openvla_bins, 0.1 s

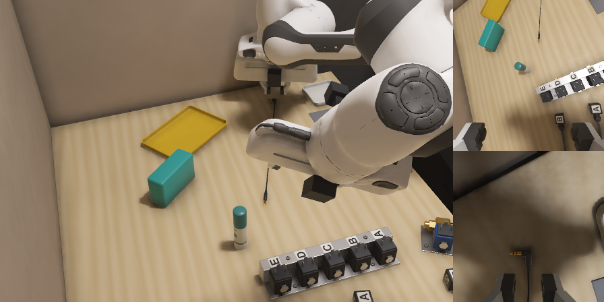R 121 -153 1379, 5 73 68, 99 5 -13, 24. L 113 28 779, -22 27 94, 95 28 14, 80. Camera 818, -4 -76 -64

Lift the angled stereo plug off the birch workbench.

128 133 129 128 128 129 67 128 128 128 128 128 128 255
